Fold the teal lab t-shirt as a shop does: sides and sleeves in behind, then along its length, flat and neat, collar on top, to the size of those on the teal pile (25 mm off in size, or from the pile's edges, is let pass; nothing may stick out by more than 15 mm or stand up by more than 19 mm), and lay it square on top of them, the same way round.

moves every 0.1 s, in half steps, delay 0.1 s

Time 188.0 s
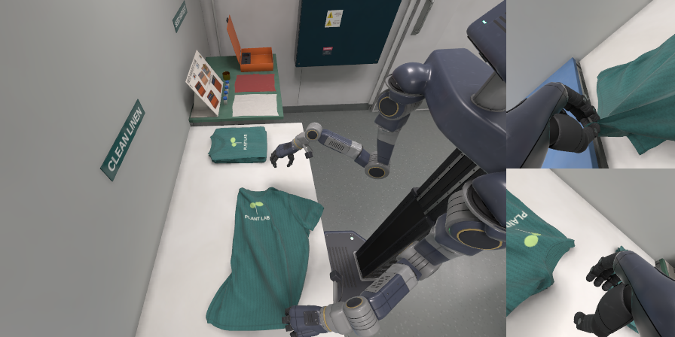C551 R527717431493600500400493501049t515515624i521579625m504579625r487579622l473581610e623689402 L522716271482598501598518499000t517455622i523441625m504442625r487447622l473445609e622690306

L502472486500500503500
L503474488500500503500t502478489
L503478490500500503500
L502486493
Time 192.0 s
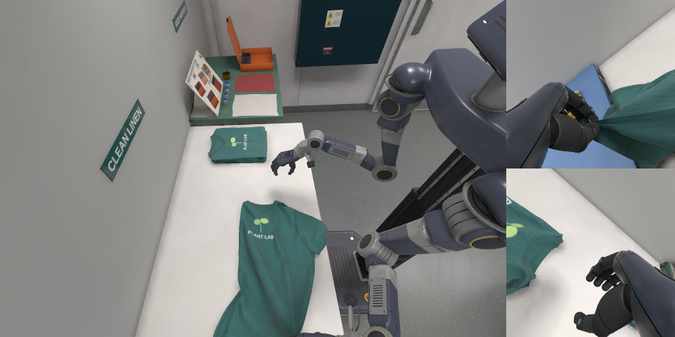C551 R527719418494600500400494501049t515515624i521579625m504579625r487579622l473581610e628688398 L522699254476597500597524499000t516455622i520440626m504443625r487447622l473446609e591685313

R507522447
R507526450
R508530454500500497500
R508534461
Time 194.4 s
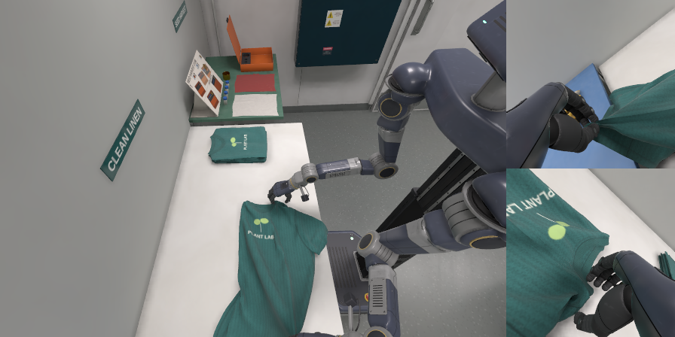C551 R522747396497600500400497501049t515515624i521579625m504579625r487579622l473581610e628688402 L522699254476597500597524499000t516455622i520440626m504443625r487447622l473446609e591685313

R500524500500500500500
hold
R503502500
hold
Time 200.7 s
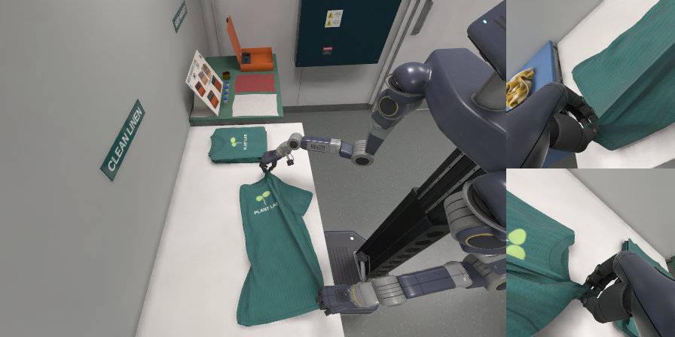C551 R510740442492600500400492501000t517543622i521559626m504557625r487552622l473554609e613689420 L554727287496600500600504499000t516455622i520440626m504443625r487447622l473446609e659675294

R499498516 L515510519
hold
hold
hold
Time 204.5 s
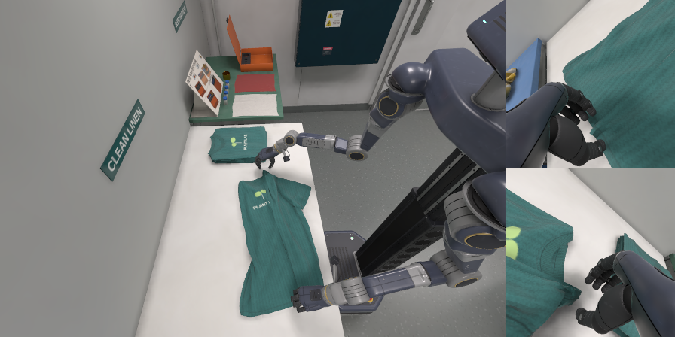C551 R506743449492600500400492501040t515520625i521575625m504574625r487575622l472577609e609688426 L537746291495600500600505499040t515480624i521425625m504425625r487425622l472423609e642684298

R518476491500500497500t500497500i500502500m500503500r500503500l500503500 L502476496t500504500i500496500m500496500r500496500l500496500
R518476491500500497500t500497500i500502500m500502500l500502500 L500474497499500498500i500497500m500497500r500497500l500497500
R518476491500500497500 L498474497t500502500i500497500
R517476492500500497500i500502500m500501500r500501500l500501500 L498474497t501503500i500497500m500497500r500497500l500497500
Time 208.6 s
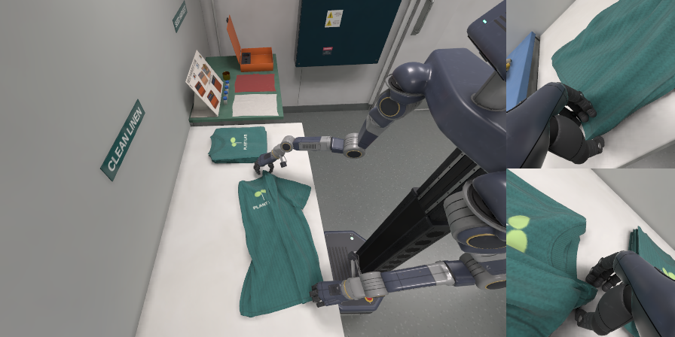C551 R505752447497600500400497501043t515519624i521577625m504577625r487577622l472579609e606687429 L556751295496600500600504499031t515475624i521429625m504429625r487431622l472429610e657676294

Rt500498500i500499500 Lt500501500i500501500m500501500r500499500
hold
Rt500499500r500497500l500497500 Lt500499500i500503500m500502500r500501500l500501500
Rt500506499i500496499m500498499 Lt500495499m500501500r500504500l500504500
Rt501515497i500492499m500496499 Lt500499500i500502500m500502500r500501500l500501500
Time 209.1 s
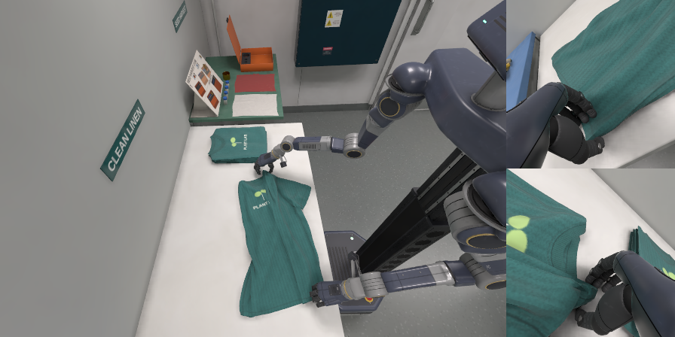C551 R505752447498600500400498501042t515519624i521575625m504575625r487575622l472576609e606687429 L555751295496600500600504499029t515475624i521431625m504431625r487431622l472429610e657676294

Rt502523495i500488498m500494499 Lt500494499i500503499m500501500r500504500l500504500
Rt502520495i500490498m500494499 Lt501489498i500507499m500503500
Rt499490502i500505501m500501501 Lt501485496i500508498m500503499
Lt501489497m500503500r500502500l500502500
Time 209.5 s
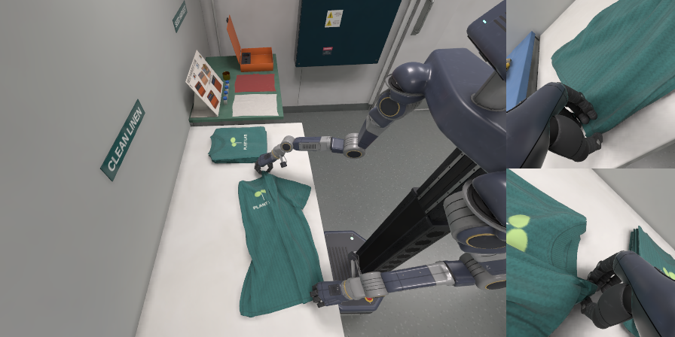C551 R506752447498600500400498501011t517540620i521563623m504569624r487573622l472575609e606687429 L556751295496600500600504499017t516467623i521435625m504433624r487435622l472433610e657676294

Lt500497499i500503499r500503500l500503500
Lt500504502i500499501
Rt500496501 Lt499507502m500500501l500502500
Rt500498501r500497500l500498500 Lt499506502i500498501r500501500
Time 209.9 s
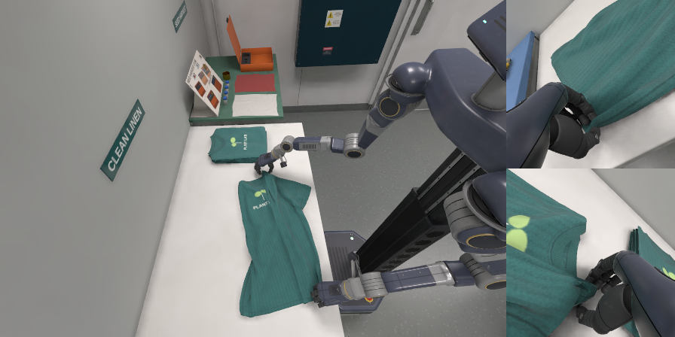C551 R506752447497600500400497501035t515523624i521573625m504573625r487573622l472575609e606687429 L556752295497600500600503499010t516462622i521439624m504435624r487438622l472436610e657676294

Rt500505500i500497500m500498500 Lt499505502i500498501r500499500
Rt501514497i500493499m500496499 Lt500505502i500497501m500499501r500497500l500497500
Rt502522494i500489497m500494498 Lt500506501i500496501r500495500l501495500
Rt501516496i500491498m500494499r500497500l501497500 Lt500502501i500498501m500501501r500498500l501498500
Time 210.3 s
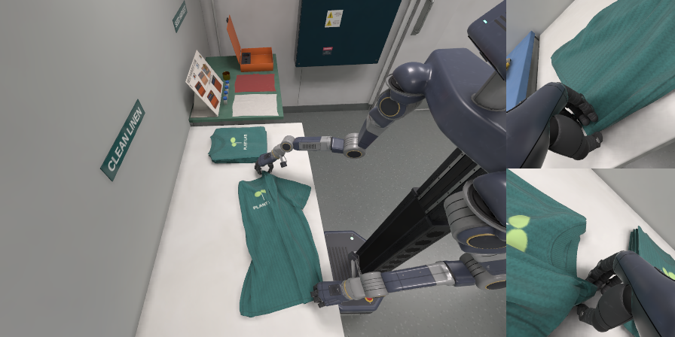C551 R506752447498600500400498501019t516534622i521566624m504569624r487570622l472573609e606687429 L556751295497600500600503499018t515469624i521437625m504435624r487436622l472434610e657676294

Rt501512496i500492498m500494499r500495500l501494500 Lt500501500
Rt499489504i500505502m500502501r500495500 Lt500498500i500498501m500499501r500504500l500503500
Rt499493503i500503502m500501501r500495500l500494500 Lt500493498i500501499m500500501r500505500l500505500
Rt500499501i500500501m500500501r500496500 Lt501489497i500504499m500501500r500505500
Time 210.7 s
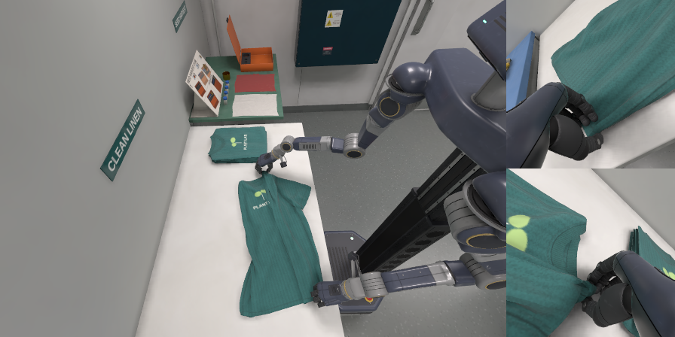C551 R506752447497600500400497501012t516538622i521563624m504566624r487566622l473568609e606687429 L556751295497600500600503499018t515470624i521437625m504436625r487437622l473435610e657676294

Rt501511497i500493498m500496499l500497500 Lt501484495i500507498m500503499
Rt501514495i500491497m500495498r500497500l500498500 Lt502480493i500510497m500505498
Rt501517493i500490497m500494498l500498500 Lt502480491i500511496m500506498
Rt501515493i499491497m500494498r500498500l500498500 Lt502483492i499511496m500505499r500501500l500501500
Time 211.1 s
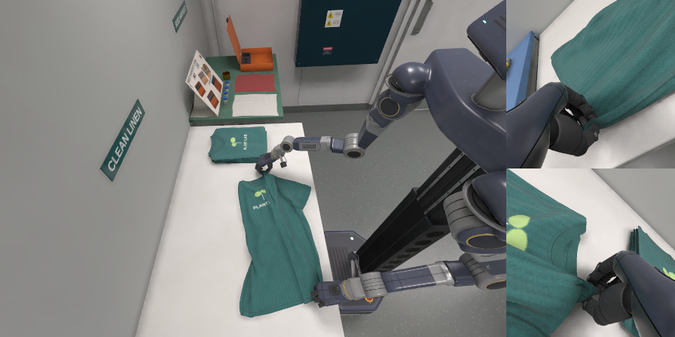C551 R505752447498600500400498501004t516543620i521560623m504563624r487562622l473564609e606687429 L556752295497600500600503499000t516456621i521442624m504439623r487441622l473438610e657676294

Rt502516493i499490497 Lt502483492i499512496m500505499l500502500
Rt502517492i499489496m500495499r500498500l500498500 Lr500502500
Rt502518492i500488496 Lt503482491i500513495m500505498r500502500l500502500
Ri500487496m500495499r500498500l500498500 Li499514495r500502500l500502500
Rt502518491m501494498r500498500l500498500 Lt503482491m501505498
Rt502519491i499485495l500498500 Lr500501500
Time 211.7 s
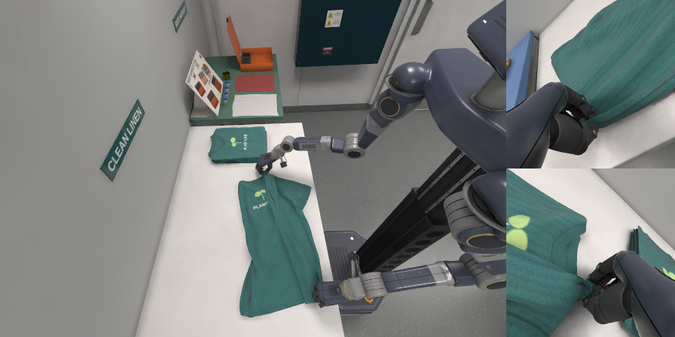C551 R505752447497600500400497501001t517544621i521560624m504560624r487559622l472561609e606687429 L556752295497600500600503499000t515454620i521441624m504442623r487444622l473441610e657676294

Rm501493498r500498500l500498500 Li500515495l500501500
Lm500505499r500501500
Rt502520490 Lt503481491
Ri500484495r500499500l500499500 Lt503481491r500501500l500501500
Li498515494m500505498r500501500
Rt502521490i500484494m500493497 Lt503481491i498516494m500506498r500502500l500502500
Rr500499500l500499500
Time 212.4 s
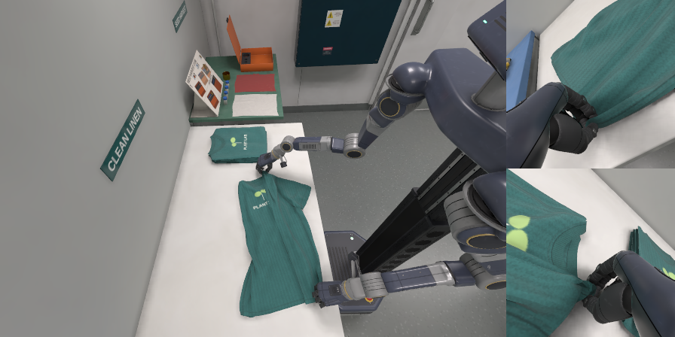C551 R506752447497600500400497501001t517544622i521560625m505559624r487556622l472558609e606687429 L556751295497600500600503499000t515453621i521442625m504443624r487446622l472444610e657676294

Rt502522489
Rr500499500 Lt504480490
Ri500484494m500492497 Li499517493m501506497
R502498499 L502502499
R502490499 L494488495500500500500l500501500
R502480499500500503500r500499500l500499500 L487474492500500503500
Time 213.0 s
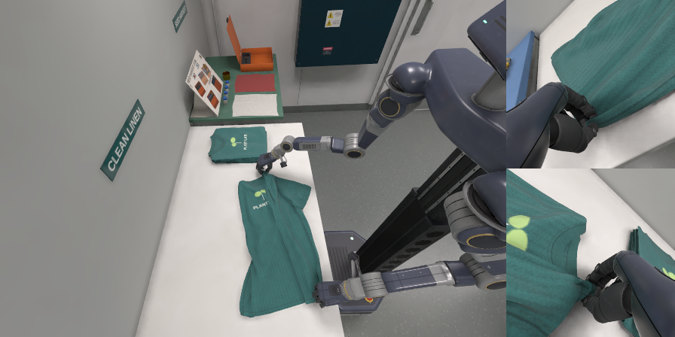C551 R506751447498600500400497501001t517544622i522560625m504559625r487555622l472557609e606687429 L556751295497600500600503499000t515453621i523442625m504443624r487447622l472445610e657676294

R502474499i498483494 L483462491r500501500
R503472498500500503500 L482458489500500503500
R503470498499500506500t502523489 L477454490499500506500
R502468496i498483493 L476452488499500506500
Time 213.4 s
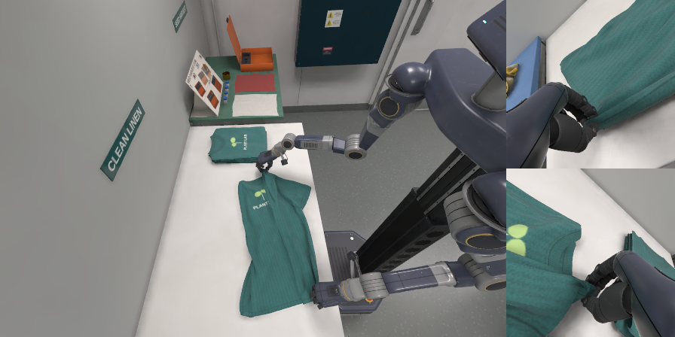C551 R505746447495600500400495501000t517543622i522559626m504558624r487554622l472556609e608687427 L551743293495600500600505499000t515453621i523442625m504443624r487448622l472446610e656677294

R502466496500500503500m500492497 L476448488501500504500
R503464498501500504500 L476446488502500506500
R503462498501500504500r500499500l500499500 L473444488500500507500
R503460498501500504500t502524488i500482493 L473442488499500508500
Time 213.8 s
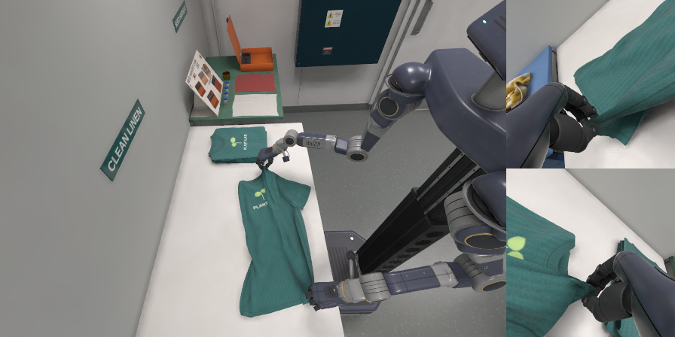C551 R506739446492600500400492501000t516544622i520560626m504558625r487554622l472556609e610688425 L545731290490600501600510499000t515453621i523442625m504443624r487448622l472446610e654678294

R502458496499500506500 L472440489499500508500
R502458496499500506500 L470438490500500507500
R503458498t502524488 L469436489500500507500
R503456498500500503500 L468434487500500510500
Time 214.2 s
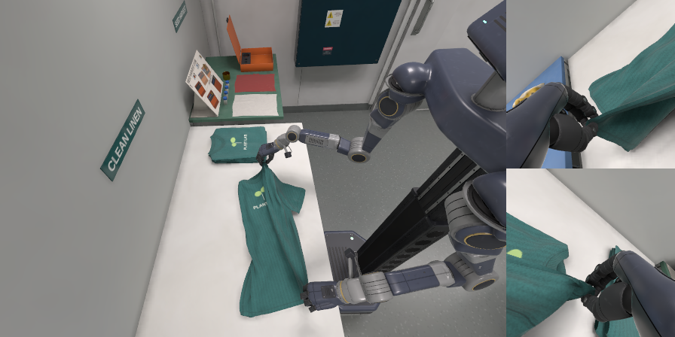C551 R506729445488599500401488501000t517544622i522560626m504559625r487553622l472555609e611688423 L538718288485599500599515499000t515453621i523442625m504443624r487448622l472446610e649681295

R503454498499500506500 L468432487500500510500
R503454498499500506500 L469432489500500510500
R503452498499500506500 L469430489500500510500
R502450496500500507500 L467428490498500511500
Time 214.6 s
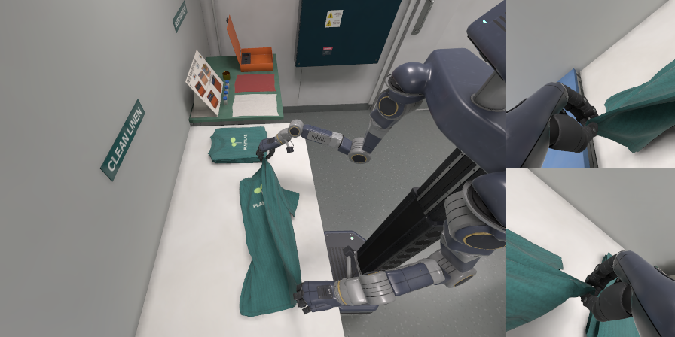C551 R506720445484599500401484501000t517544622i522560626m504559625r487553622l472555609e611688423 L530703285477597500597523499000t515453621i523442625m504443624r487448622l472446610e639685299

R504450495500500507500m501491496 L467426490500500513500
R505448496499500506500e500498510 L470428487501500512500
R503448498499500506500 L473426491501500512500
R503446498500500507500 L474424492500500513500
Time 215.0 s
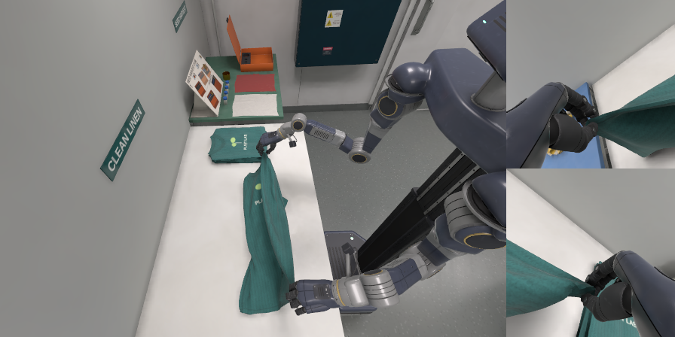C551 R506707444479598500402479501000t517544622i522560626m504559625r487553622l472555609e612688424 L522685283468595501595532499000t515453621i523442625m504443624r487448622l472446610e619690307

R504444495500500507500 L477424490498498511500
R505444494500500507500 L480422490500498513500e406490531
R504442495499500508500 L481422492500500513500e405484527
R505442496500500510500 L481422495500502513500e409478519
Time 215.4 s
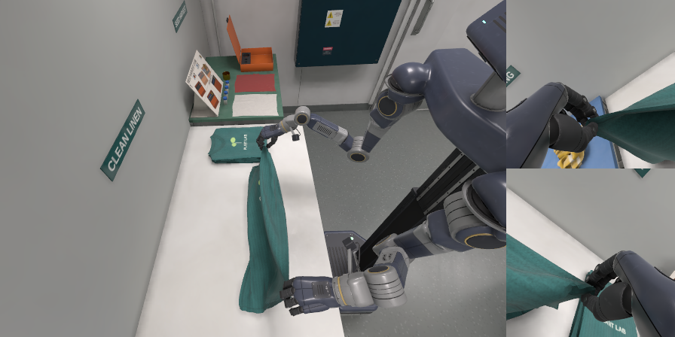C551 R506696443474597500403474501000t517544622i522560626m504559625r487553622l472555609e611688424 L517670281460592500592540499000t515453621i523442625m504443624r487448622l472446610e605689312

R506440495500500510500 L482422493500500513500
R506440495500500510500 L484422492500500513500
R506440495500498510500 L487422492501500514500
R506440495498500511500 L488424494502500513500
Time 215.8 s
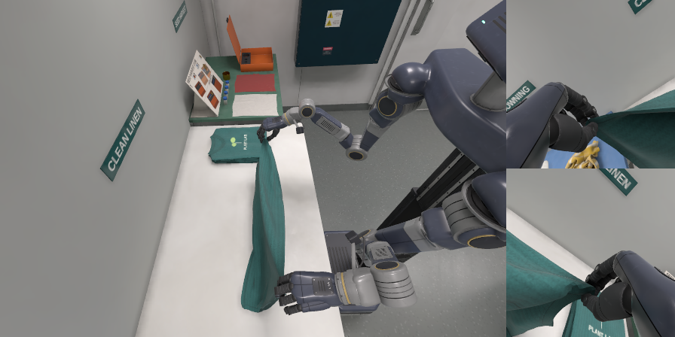C551 R507683442467594501406467501000t517544622i522560626m504559625r487553622l472555609e610688426 L512653280451587500587549499000t515453621i523442625m504443624r487448622l472446610e586683315

R505440496498500511500 L491424494501500512500
R505440496500500510500 L491426494500500513500
R506440498500500510500 L492428496500500513500
R506440498500500510500 L495430496500500513500e448458497
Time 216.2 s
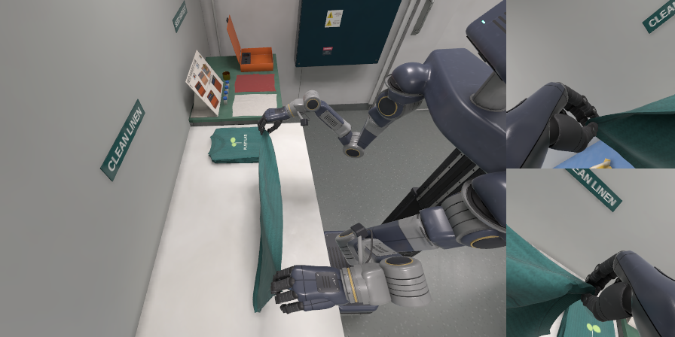C551 R507670441459591500409459501000t517544622i522560626m504559625r487553622l472555609e607687430 L509636279443582501582557499000t515452621i523442625m504443624r487448622l472446610e571675313

R506440498500500510500e487488530 L499430496501500514500e453458498
R505442496500500510500e486486531 L500434497501500512500
R504444499500500510500 L499436498501500512500
R504444499500500510500 L499438498500500513500
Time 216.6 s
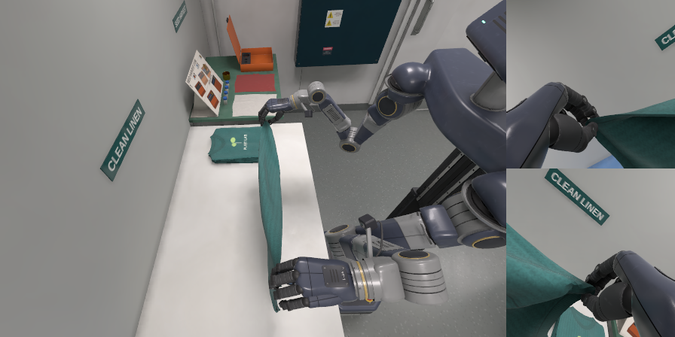C551 R507657441452588501412452501000t517545622i522560626m504559625r487553622l472555609e604684436 L508621279436577501577564499000t515452621i523442625m504443624r487448622l472446610e560666312

R506444498500500510500 L500442497498500511500
R505446496499500508500 L502444499500500510500
R504450499500500507500 L503448498502500509500
R504454499500500507500 L503450498500500510500
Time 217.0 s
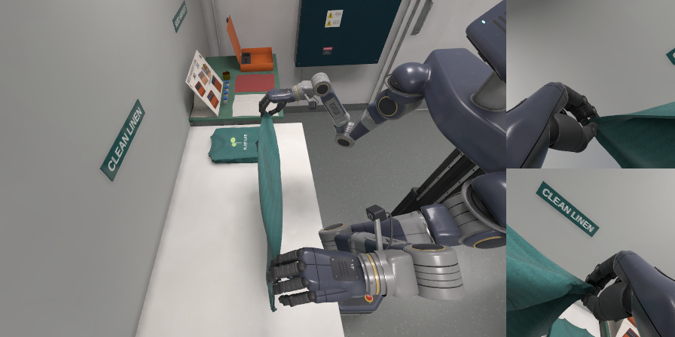C551 R508645440447585500415447501000t517545622i522560626m504559625r487553622l472555609e600681441 L507608278430571501571570499000t515452621i523442625m504443624r487448622l472446610e553657310

R504456499500500507500 L502454499500500510500
R504460499500500507500 L502460499500500507500
R504476499 L504476499501500504500
hold
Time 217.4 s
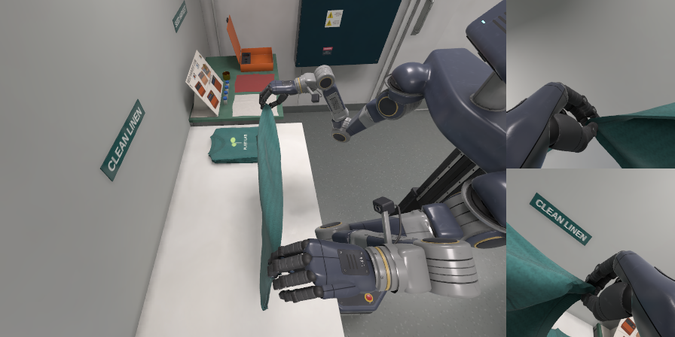C551 R508637440443582501418443501000t517545622i522560626m504559626r487553622l472555609e596677446 L507599278426567501567574499000t515452621i523442625m504443624r487448622l472446610e549651308

R502498499i498481492 L503498498
R502498499
hold
hold
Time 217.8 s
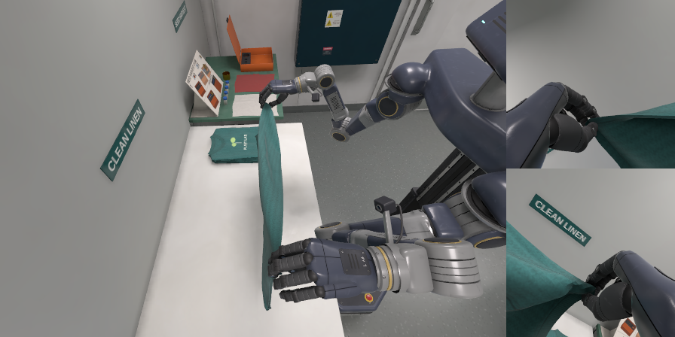C551 R508636440443582501418443501000t517545622i521560626m504559625r487553622l472555609e595677446 L507599278426567501567574499000t515452621i523442625m504443624r487448622l472446610e549650308

hold
hold
hold
hold
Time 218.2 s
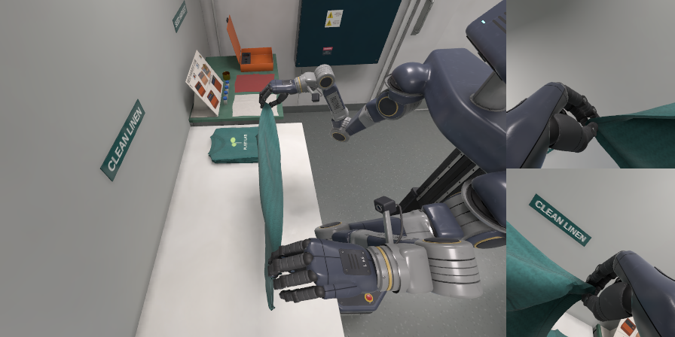C551 R508636440443582501418443501000t517545622i520561626m504559625r487553622l472555609e595677446 L507599278426567501567574499000t515452621i523442625m504443624r487448622l472446610e549650308

hold
hold
hold
hold
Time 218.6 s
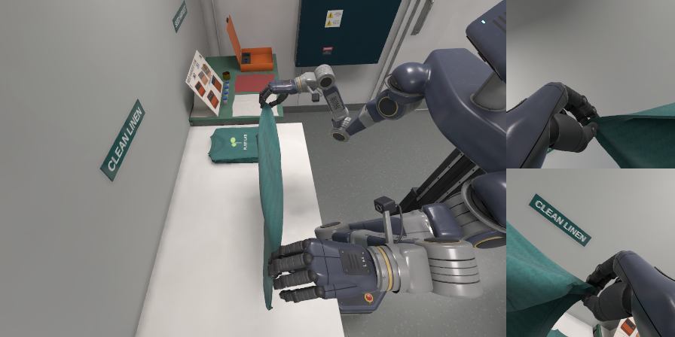C551 R508636440443582501418443501000t517545622i520561626m504559625r487553622l472555609e595677446 L507599278426567501567574499000t515452621i523442625m504443624r487448622l472446610e549650308

hold
hold
hold
hold
hold
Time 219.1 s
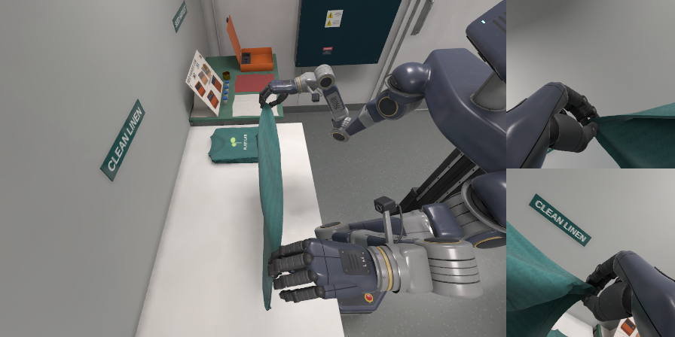C551 R508636440443582501418443501000t517545622i520561626m504559625r487553622l472555609e595677446 L507599278426567501567574499000t515452621i523442625m504443624r487448622l472446610e549650308

hold
hold
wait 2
R504498502
R502498503 L503498498
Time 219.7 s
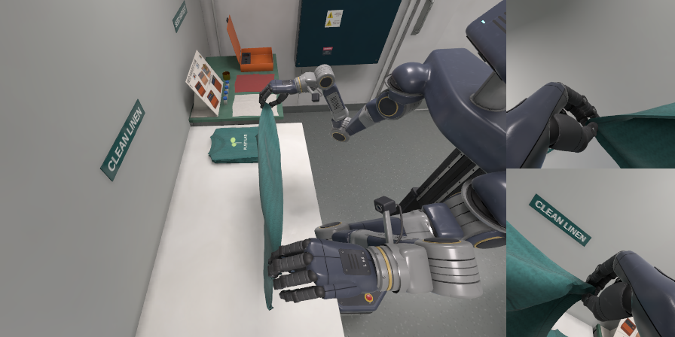C551 R508636440443582501418443501000t517545622i520561626m504559625r487553622l472555609e595677446 L507599278426567501567574499000t515452621i523442625m504443624r487448622l472446610e549650308

R504498505 L504498495
R504498505 L504498492
R504500505
R502500503 L504496495
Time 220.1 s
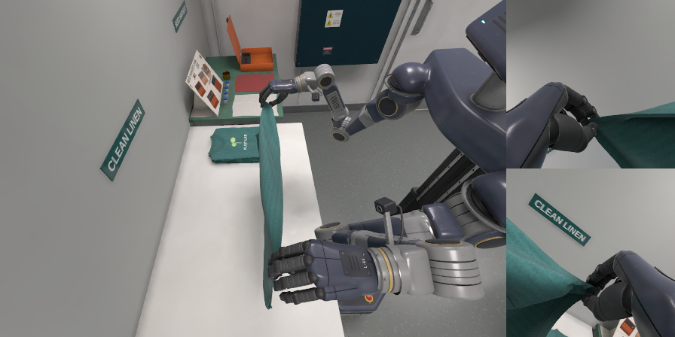C551 R508636441443582501418443501000t517545622i520561626m504559625r487553622l472555609e596677447 L507599277426567501567574499000t515452621i523442625m504443624r487448622l472446610e549650307

R502500503 L504496495
R502498503 L504498495
R502498503
L503498498
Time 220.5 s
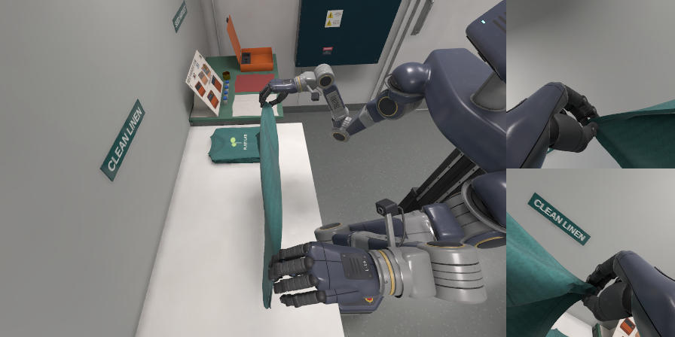C551 R508637442443582501418443501000t517545622i520561626m504559625r487553622l472555609e596677447 L507598277426567501567574499000t515452621i523442625m504443624r487448622l472446610e548649307

hold
hold
hold
hold
